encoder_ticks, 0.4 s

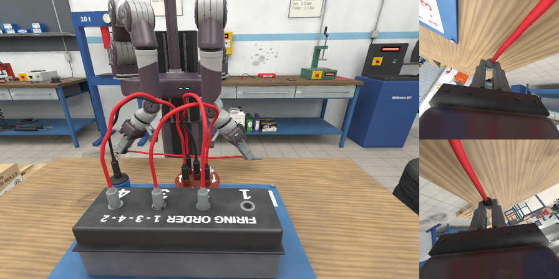R joints -36 34 56 91 117 -38 27, 303 -165 74, 8 -62 -78, 94 -22 27, 16. L joints 0 43 41 103 76 -38 36, 337 321 67, 4 60 -80, -94 -25 -23, 19. Torso joints 850. Base. Camera 1003 199 425, -91 -3 -41, -3 100 -1
1640,2433,2689,3083,3381,1613,2358,16,2043,2540,2519,3223,2918,1616,2453,19,850,0,0,2048

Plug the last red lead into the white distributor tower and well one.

1632,2306,2753,3092,3307,1643,2550,0,2105,2474,2496,3193,2896,1704,2520,0,850,0,0,2048
